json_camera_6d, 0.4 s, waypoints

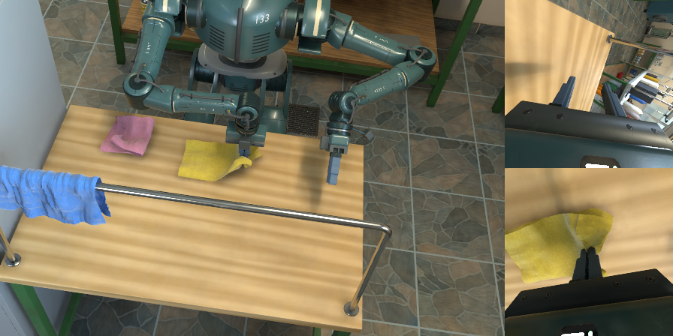R -25 -39 1749, -7 61 79, 99 13 -1, 2. L 214 31 1582, -14 99 5, -3 5 -100, 49. Base. Camera 2210, 7 -61 -79
{"right": {"position": [-0.025, -0.039, 1.749], "rotation": [0.106, -0.782, 0.615, 0.992, 0.127, -0.009], "gripper": 0.002}, "left": {"position": [0.214, 0.031, 1.582], "rotation": [0.990, 0.139, -0.021, -0.028, 0.048, -0.998], "gripper": 0.049}, "base": [0.000, 0.000, 0.000]}

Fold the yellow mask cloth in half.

{"right": {"position": [-0.045, -0.052, 1.735], "rotation": [0.107, -0.786, 0.609, 0.994, 0.100, -0.045], "gripper": 0.000}, "left": {"position": [0.214, 0.031, 1.582], "rotation": [0.990, 0.138, -0.021, -0.028, 0.048, -0.998], "gripper": 0.049}, "base": [0.000, 0.000, 0.000]}
